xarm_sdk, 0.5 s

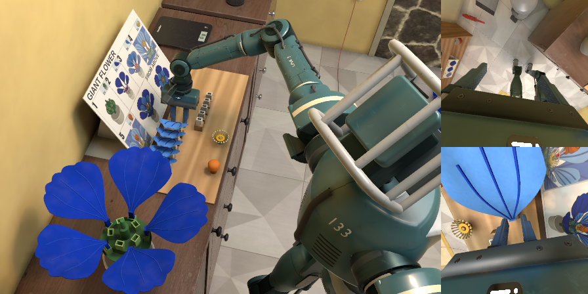R 316 -596 65, 9 20 -98, 91 -42 0, 26. L 407 235 298, 0 0 -100, 0 -100 0, 110. Base. Camera 467 447 1242, -17 -61 -78, -98 21 5
right.set_servo_cartesian([316.0, -595.9, 64.9, 180.0, -12.6, 65.1])
right.set_gripper_position(203)
left.set_servo_cartesian([407.1, 234.8, 297.6, 180.0, -0.1, 0.0])
left.set_gripper_position(850)
base.move(0.0, 0.0, 0.0)

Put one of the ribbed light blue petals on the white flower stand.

right.set_servo_cartesian([315.8, -595.7, 65.2, 180.0, -12.6, 65.1])
right.set_gripper_position(141)
base.move(-0.1, 0.1, 0.0)
